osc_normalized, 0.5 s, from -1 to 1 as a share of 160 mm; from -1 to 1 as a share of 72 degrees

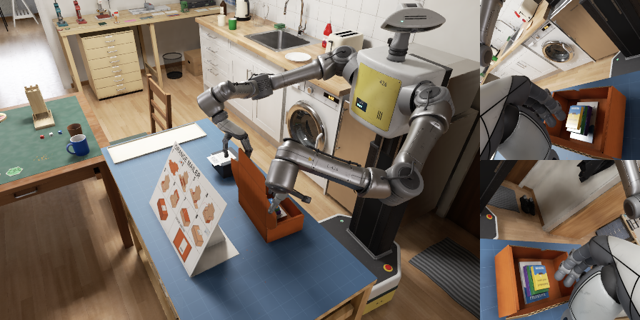R 693 -87 227, 16 19 -97, -71 70 2, 59, tips 12 13 134, 25 89 136, 6 88 135, -11 89 131. L 690 208 227, 16 -19 -97, 70 71 -2, 59, tips 12 -13 134, 25 -88 135, 6 -88 135, -11 -89 131. Base. Camera 1137 894 992, -34 -73 -59, -90 43 -1

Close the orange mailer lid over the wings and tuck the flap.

[-0.037, 0.037, -0.250, -0.004, -0.004, -0.083, 0.21, 0.011, 0.061, 0.000, 0.000, -0.057, -0.001, 0.000, -0.065, 0.000, 0.000, -0.063, 0.000, -0.034, -0.035, -0.251, 0.002, 0.001, 0.077, 0.22, 0.010, -0.064, 0.000, 0.000, 0.061, 0.000, 0.000, 0.063, 0.000, 0.000, 0.067, 0.000, 0.000, 0.000, 0.000]
